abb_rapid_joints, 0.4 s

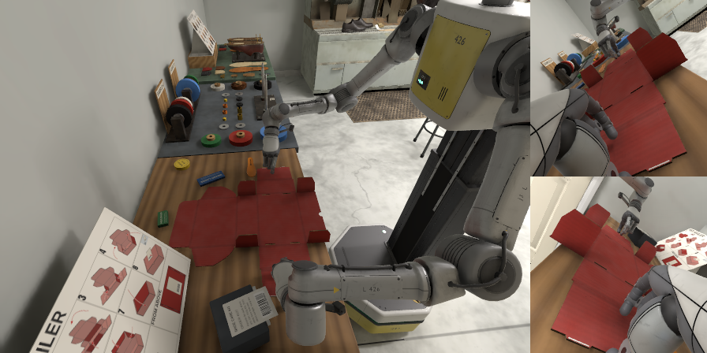R joints 21 27 -23 90 75 -68 -60, 579 -146 9, 4 23 -97, 16 96 23, 28, tips 15 19 121, 17 81 123, 7 47 80, -11 43 72. L joints 20 38 -8 74 89 -81 -82, 575 362 9, 5 -23 -97, -17 96 -24, 28, tips 15 -20 121, 17 -81 124, 7 -47 80, -11 -44 71. Torso joints 834. Base. Camera 636 709 715, -2 -76 -65, -100 5 -2
T_ROB_R: MoveAbsJ [20.6,27.3,-23.5,89.8,75.3,-67.9,-59.5], vmax, fine, tool0;
T_ROB_R: g_MoveTo 28.3;
T_ROB_R: Set_thumb [14.7,19.5,121.2];
T_ROB_R: Set_index [16.8,80.8,123.2];
T_ROB_R: Set_middle [6.6,47.1,80.3];
T_ROB_R: Set_ring [-10.8,43.4,71.5];
T_ROB_L: MoveAbsJ [19.7,38.2,-7.9,73.7,89.4,-81.2,-81.6], vmax, fine, tool0;
T_ROB_L: g_MoveTo 28.1;
T_ROB_L: Set_thumb [14.7,-19.7,121.3];
T_ROB_L: Set_index [16.6,-80.8,123.8];
T_ROB_L: Set_middle [6.6,-47.0,80.4];
T_ROB_L: Set_ring [-10.9,-43.8,71.3];
Set_torso [834.3];
Set_base [0.0,0.0,0.0];

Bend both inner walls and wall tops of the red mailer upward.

T_ROB_R: MoveAbsJ [19.8,26.9,-21.8,89.6,78.8,-67.4,-62.0], vmax, fine, tool0;
T_ROB_R: g_MoveTo 16.3;
T_ROB_R: Set_thumb [15.2,21.0,122.4];
T_ROB_R: Set_index [16.3,80.0,123.4];
T_ROB_R: Set_middle [6.6,47.0,79.8];
T_ROB_R: Set_ring [-10.8,43.4,71.1];
T_ROB_L: MoveAbsJ [19.4,37.7,-6.2,72.8,92.4,-82.1,-83.2], vmax, fine, tool0;
T_ROB_L: g_MoveTo 16.2;
T_ROB_L: Set_thumb [14.6,-21.1,123.3];
T_ROB_L: Set_middle [6.6,-47.0,80.1];
T_ROB_L: Set_ring [-11.0,-43.8,71.3];
Set_torso [833.5];
Set_base [0.0,0.1,0.0];
